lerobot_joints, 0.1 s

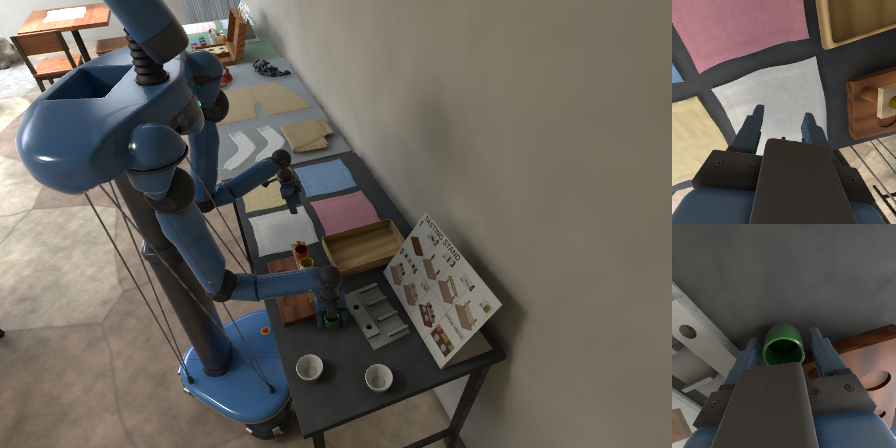R joints -4 0 95 0 -95 87, 437 -189 850, -1 0 -100, -99 -13 1, 70. L joints 22 -23 136 5 -106 -29, 294 282 962, 14 -4 -99, -14 -99 2, 55. Torso joints 781. Base. Camera 481 -965 2015, -1 73 -68, 100 -1 -3
{"right_j1.pos": -4.4, "right_j2.pos": 0.4, "right_j3.pos": 94.7, "right_j4.pos": -0.2, "right_j5.pos": -95.4, "right_j6.pos": 87.1, "right_grip.pos": 75, "left_j1.pos": 22.3, "left_j2.pos": -23.4, "left_j3.pos": 135.7, "left_j4.pos": 5.3, "left_j5.pos": -105.6, "left_j6.pos": -28.6, "left_grip.pos": 59, "t1.pos": 780.7, "forward.pos": 0.0, "left.pos": 0.0, "turn_left.pos": 0.0}

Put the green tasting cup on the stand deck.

{"right_j1.pos": -4.4, "right_j2.pos": 0.4, "right_j3.pos": 94.6, "right_j4.pos": -0.2, "right_j5.pos": -95.4, "right_j6.pos": 87.1, "right_grip.pos": 68, "left_j1.pos": 22.3, "left_j2.pos": -23.4, "left_j3.pos": 135.7, "left_j4.pos": 5.3, "left_j5.pos": -105.6, "left_j6.pos": -28.6, "left_grip.pos": 59, "t1.pos": 780.7, "forward.pos": 0.0, "left.pos": -0.1, "turn_left.pos": 0.0}
